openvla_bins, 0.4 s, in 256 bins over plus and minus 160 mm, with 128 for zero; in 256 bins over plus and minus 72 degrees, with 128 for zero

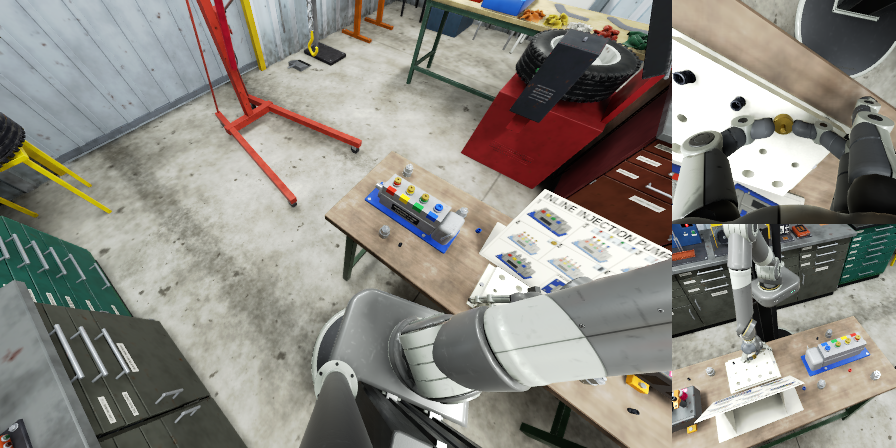R 558 306 736, 1 49 87, -97 -21 13, 21, tips 0 -24 157, 30 102 174, 0 20 159, -30 99 175. Base. Camera 820, 0 -49 -87

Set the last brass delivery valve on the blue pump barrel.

118 99 114 128 122 117 10 128 128 128 128 128 128 128 127 127 128 128 128 128 128 128
